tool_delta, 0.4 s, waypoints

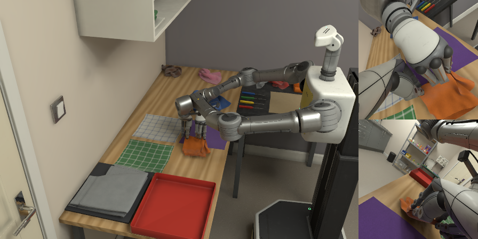R 128 1128 1637, -4 96 -29, -15 -29 -95, 0, tips 17 40 134, 27 52 135, 4 50 135, -11 51 131. L 46 1128 1649, -4 96 -27, -15 -27 -95, 0, tips 17 -43 135, 18 -58 136, 6 -55 135, -11 -52 132. Base. Camera 1195, 0 53 85, 100 0 0

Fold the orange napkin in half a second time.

R501513458525500500500t503529488i493484493m501492495r500500500 L499513459526500500500t504469486i503520492m500507496 B500500500
